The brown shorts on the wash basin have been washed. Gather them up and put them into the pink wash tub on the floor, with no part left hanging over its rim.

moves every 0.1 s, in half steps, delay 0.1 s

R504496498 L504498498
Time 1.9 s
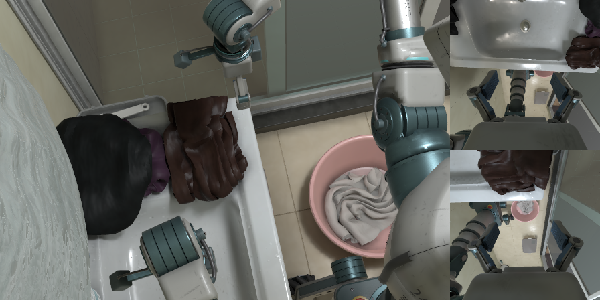C567 R485784401500600500481500598096e553725444 L467765303500600501481499598096e506725234

R502498499500502500500
R501500502498508501500e495512504
R499504507498518501500e496524511
R494508511496530502500e494538516
R490514513494540501500e488550518
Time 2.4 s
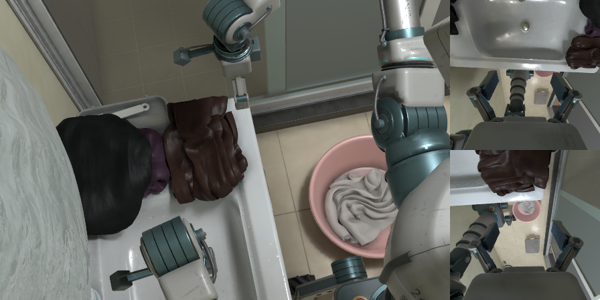C567 R485786402500600498491502600096e553730446 L467765303500600501481499598096e506725234

R486520513493550499500e483562521
R483526512493558499500e480570520
R478532505494564496500e470578517
R473534499495566493500e457584512
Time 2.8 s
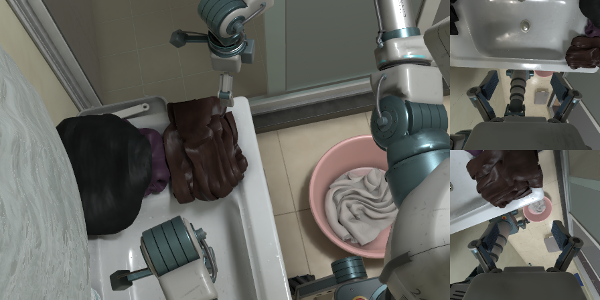C567 R481791405499600493530507595096e550744450 L467765303500600501481499598096e506725234

R467534489497566493500e445582504
R463532479499566492500e438576499
R461528471501564493500
R459522466504562494500e429558483 L503496497
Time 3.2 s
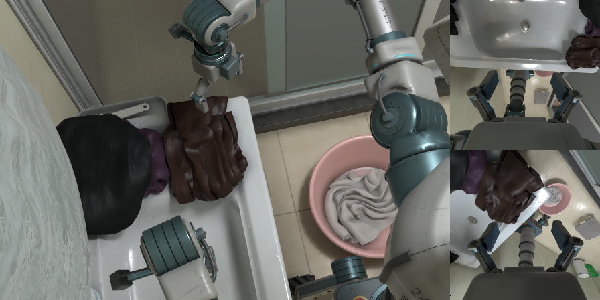C567 R473799403501600490572506570096e537760450 L467765303500600500481500598096e506725234

R460516463507556495500e429544479
R462508462508550499500e434530474
R466504463509544500500e440520474
R472500466509536500500e450516476
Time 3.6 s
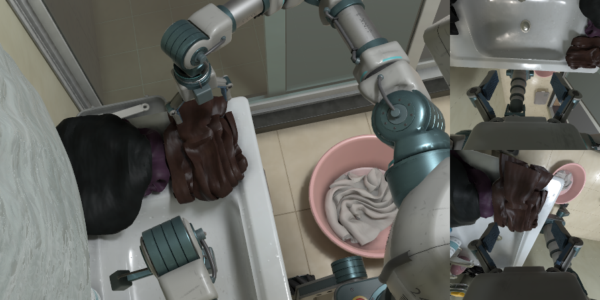C567 R464803395501600495593501536096e524767445 L467765303500600500481500598096e506725234

R480496474507528501500e460510478
R487494481505520502500e470506482
R493494490503510503500e483502490
hold
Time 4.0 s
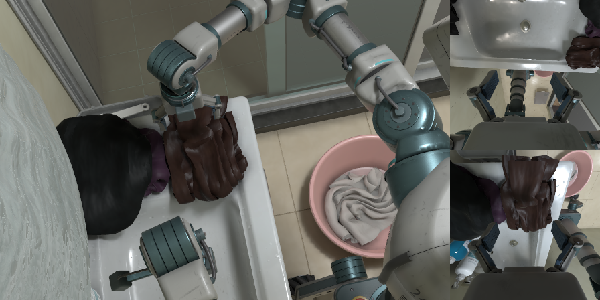C567 R459803390500600499598500518096e517768442 L467765303500600500481499598096e506725234

hold
R504496498500500500500
hold
R504504498
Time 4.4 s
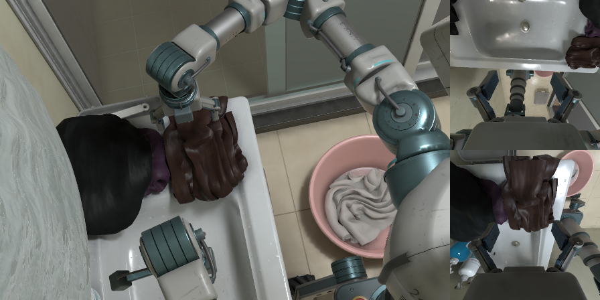C567 R459803390500600500599500517096e517768442 L467765303500600500481499598096e506725234

R505532498
R508560499
R509572500
R509572500
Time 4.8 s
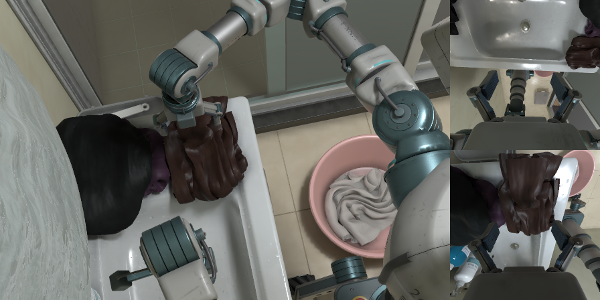C567 R460812390500600500599500517096e520770443 L467765303500600501481499598096e506725234

R510572498
R510570498
R508562499
R506550499
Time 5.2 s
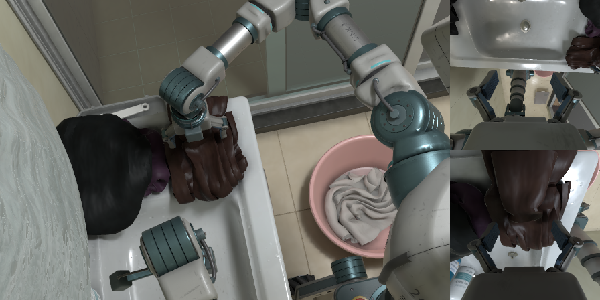C567 R461828390500600500598500517096e522773444 L467765303500600501481499598096e506725234

R506536499
R504522498
R504508498
hold
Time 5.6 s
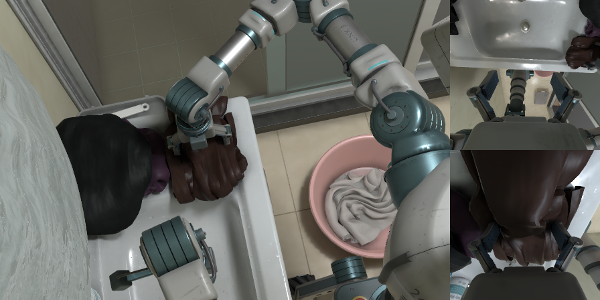C567 R462836390500600500598500517096e522774444 L467765303500600501481499598096e506725234

hold
R502498499501500502490
R502496499501500502490
R502496499500500500490
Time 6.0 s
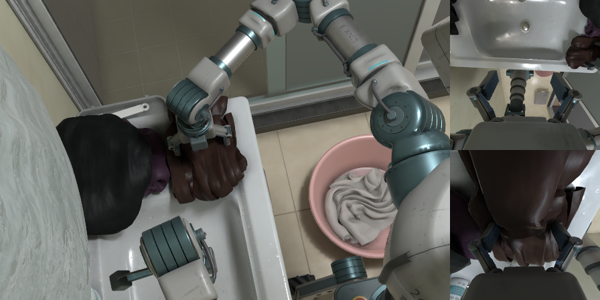C567 R462836390500600500598500517089e522774444 L467765303500600501481499598096e506725234

R502496499500500500490
R501498497500500500490
R501500497501500502490
R499502498501500502490
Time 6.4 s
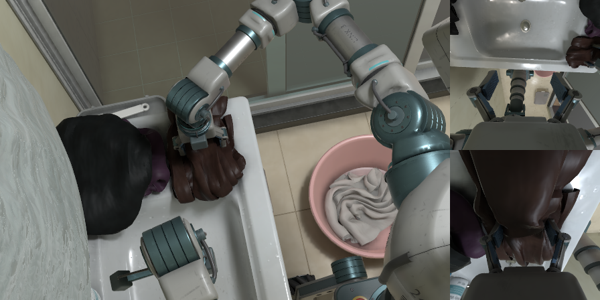C567 R462835390501600500598499517073e522774443 L467765303500600501481499598096e506725234

R500502500501500502490
R500504500500500500490
R502506499498500501490
R499506498499500503490
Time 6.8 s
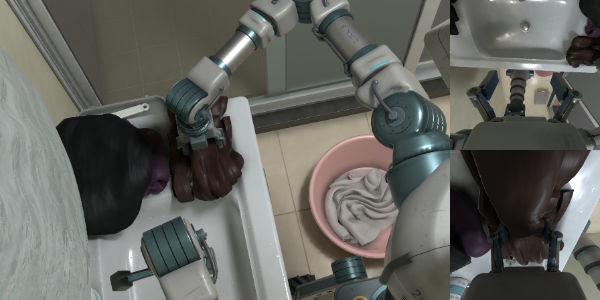C567 R462835390501600500598499517057e522774443 L468765303500600501481499598096e506725234

R499508498501500502490
R499510498501500502490
R500510500499500503490
R500510500499500503490
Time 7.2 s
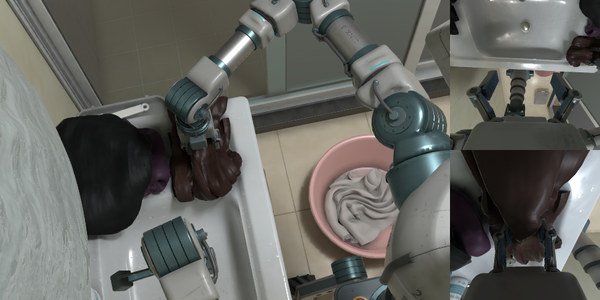C567 R462834390501600500598499517042e522774443 L468765303500600501481499598096e506725234

R502512499501500502490
R502512499501500502490
R500512500500502500490
R500514500500502500490
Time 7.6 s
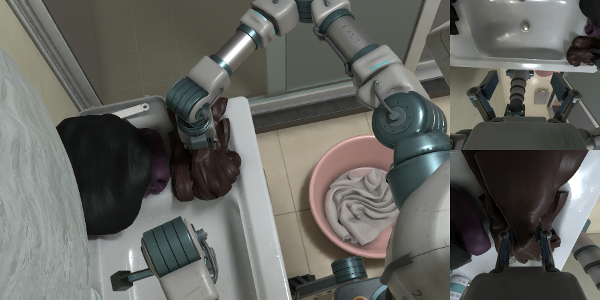C567 R462834390500600500598500518028e522774444 L468765303500600501481499598096e506725234

R500514500500500500490
R502514499500500500490
R502514499500500500490
R499516498501500502491
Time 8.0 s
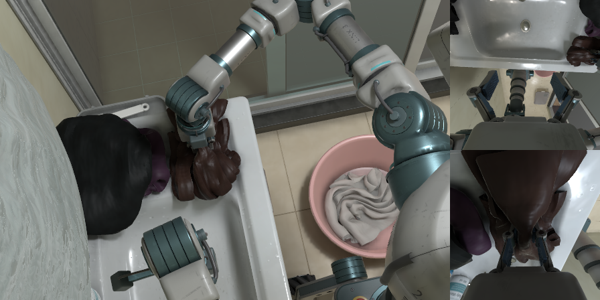C567 R463833390500600500599500517017e522774444 L468765303500600501481499598096e506725234

R499516498501500502492
R500514500500500500492
R500514500500500500492
R500512500
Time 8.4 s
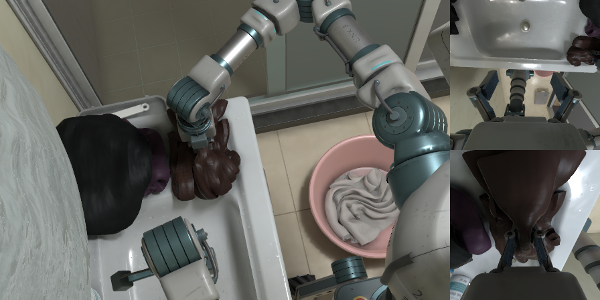C567 R462833390500600500599500517014e522773444 L468765303500600501481499598096e506725234

R500510500
R499508498
hold
R500508500
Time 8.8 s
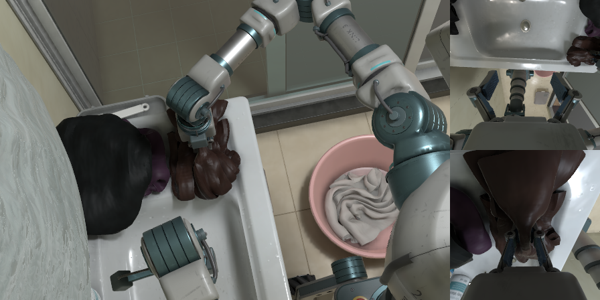C567 R462833390500600500599500517014e522773444 L468765303500600501481499598096e506725234

R502506499
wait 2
R502484499
R502456499
R499430498
